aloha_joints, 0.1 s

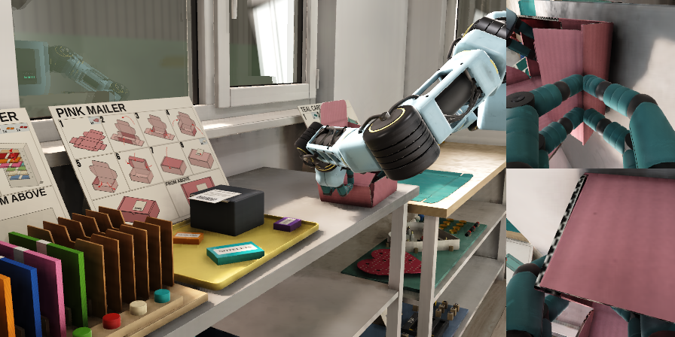R joints 42 43 -80 127 6 -97 -16, 433 -153 36, 64 -22 -74, 3 96 -26, 3, tips 19 -8 131, 19 10 130, -19 7 129, -19 -12 131. L joints 22 57 -45 111 102 -50 -63, 411 96 58, 8 -81 -58, -5 58 -82, 0, tips 18 -1 128, 19 -12 128, -19 -13 130, -19 0 127. Torso joints 642. Base. Camera -120 1267 344, 55 -81 -19, -83 -56 0
[0.392, 1.000, -0.785, 1.938, 1.776, -0.872, -1.094, 0.00, 0.018, -0.001, 0.128, 0.019, -0.012, 0.128, -0.019, -0.013, 0.130, -0.019, 0.000, 0.127, 0.739, 0.747, -1.403, 2.215, 0.111, -1.697, -0.288, 0.02, 0.019, -0.008, 0.131, 0.019, 0.010, 0.130, -0.019, 0.007, 0.129, -0.019, -0.012, 0.131, 0.642, 0.000, 0.000, 0.000]

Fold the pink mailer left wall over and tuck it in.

[0.397, 0.990, -0.798, 1.931, 1.753, -0.869, -1.078, 0.00, 0.018, -0.007, 0.125, 0.019, 0.002, 0.123, -0.019, 0.004, 0.122, -0.019, -0.010, 0.122, 0.742, 0.737, -1.408, 2.205, 0.111, -1.704, -0.295, 0.00, 0.019, 0.020, 0.111, 0.019, -0.026, 0.107, -0.019, -0.020, 0.114, -0.019, 0.034, 0.086, 0.642, 0.000, 0.000, 0.000]
